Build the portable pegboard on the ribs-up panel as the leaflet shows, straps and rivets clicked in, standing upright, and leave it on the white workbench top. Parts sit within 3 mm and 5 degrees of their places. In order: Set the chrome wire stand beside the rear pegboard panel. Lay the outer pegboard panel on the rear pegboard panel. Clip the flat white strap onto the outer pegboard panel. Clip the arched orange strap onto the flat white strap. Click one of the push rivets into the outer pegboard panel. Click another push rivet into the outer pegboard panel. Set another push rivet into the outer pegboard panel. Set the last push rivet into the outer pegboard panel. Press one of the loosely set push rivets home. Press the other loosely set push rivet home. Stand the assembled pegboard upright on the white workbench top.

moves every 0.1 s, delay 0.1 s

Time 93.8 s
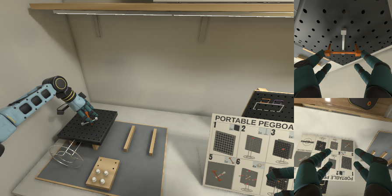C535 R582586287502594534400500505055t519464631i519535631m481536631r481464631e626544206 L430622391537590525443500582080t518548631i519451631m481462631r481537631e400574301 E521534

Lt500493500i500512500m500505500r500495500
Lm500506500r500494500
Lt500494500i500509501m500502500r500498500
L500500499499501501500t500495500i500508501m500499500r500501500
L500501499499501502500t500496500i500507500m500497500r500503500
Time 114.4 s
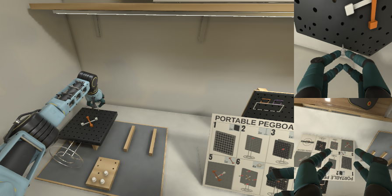C535 R582586287502594534400500505055t519464631i519535631m481536631r481464631e626544206 L431625416489590542403500476008t519512631i519488631m481494629r481507629e425578317 E521534

L500508498
L500508498
L500508498
L500507498
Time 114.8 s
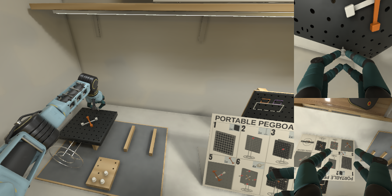C535 R582586287502594534400500505055t519464631i519535631m481536631r481464631e626544206 L431628416489590542403500476008t519512631i519488631m481494629r481507629e425579316 E521534

L500505499
hold
hold
L500500498
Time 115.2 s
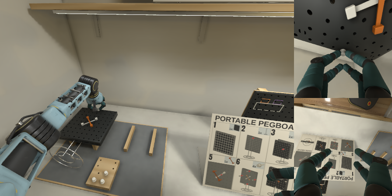C535 R582586287502594534400500505055t519464631i519535631m481536631r481464631e626544206 L431630416489590542403500476008t519512631i519488631m481494629r481507629e426580316 E521534

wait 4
Lt500495498i500507497m500502499r500498499
Lt500498500i500502500m500501500r500499500
Lt500501500i500499500m500499500r500501500
Lt500503500i500497500m500497500r500503500
Lt500505500i500495500m500495500r500505500
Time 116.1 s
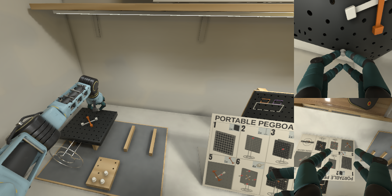C535 R582586287502594534400500505055t519464631i519535631m481536631r481464631e626544206 L431630416489590542403500476010t519513631i519487632m481493629r481508629e426580317 E521534

Lt500508500i500492500m500490501r500509501
Lt500505499i500495499m500490501r500509501
Li500496499m500492501r500507501
Li500499500r500504501
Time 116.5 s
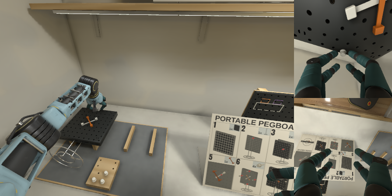C535 R582586287502594534400500505055t519464631i519535631m481536631r481464631e626544206 L431630416489590542403500476023t519520631i519480631m481483630r481516630e426580316 E521534

Lt500500501r500503501
L500498499t500500501
L500494499
L499490498
L494487497
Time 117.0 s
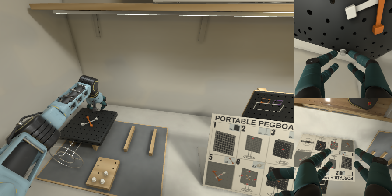C535 R582586287502594534400500505055t519464631i519535631m481536631r481464631e626544206 L431629416489590542403500476024t519520631i519480631m481481631r481520631e426580316 E521534

L489487496
L486490496501500500500
L486495496
L490500497
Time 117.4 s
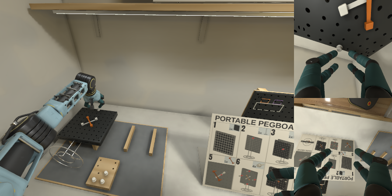C535 R582586287502594534400500505055t519464631i519535631m481536631r481464631e626544206 L428626415489590543403500476024t519520631i519480631m481481631r481520631e424579316 E521534

L495504498
L498507498
L499510498
L499512498
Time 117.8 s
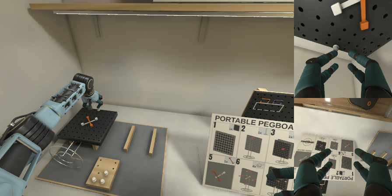C535 R582586287502594534400500505055t519464631i519535631m481536631r481464631e626544206 L426627415489590543403500476024t519520631i519480631m481481631r481520631e422579315 E521534

L499513499
L498513499
hold
Li500497502
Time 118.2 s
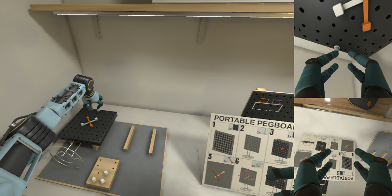C535 R582586287501594534400500505055t519464631i519535631m481536631r481464631e625544208 L426627416490589544403501475022t519520631i519482629m481481631r481520631e422580316 E521534

hold
Li500496504
Li500495504
L497510500
L497509500i500494504
L497506500i500493504
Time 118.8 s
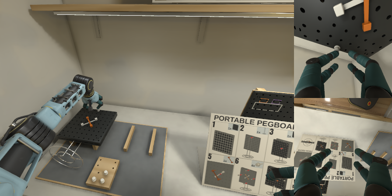C535 R582586287501594534400500505055t519464631i519535631m481536631r481464631e625544208 L426627416490589544403502475021t519520631i519483629m481481631r481520631e422580317 E521534

L497502500i500492504
L497498500i500492504
L498496501
L499494500i500493503
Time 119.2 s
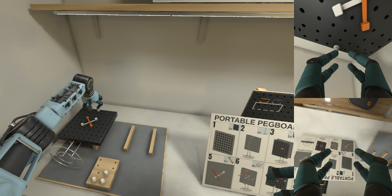C535 R582586287502594534400500505055t519464631i519535631m481536631r481464631e626544207 L426627415490590543403501475023t519520631i519481631m481481631r481520631e422579316 E521534

L501490497500499501500i500494502
L503486491501498501500t500498499i500502499r500499499e488496496
L509484476501495500500t500498500i500505498m500501501r500498500
L515485460501493500500i500506498
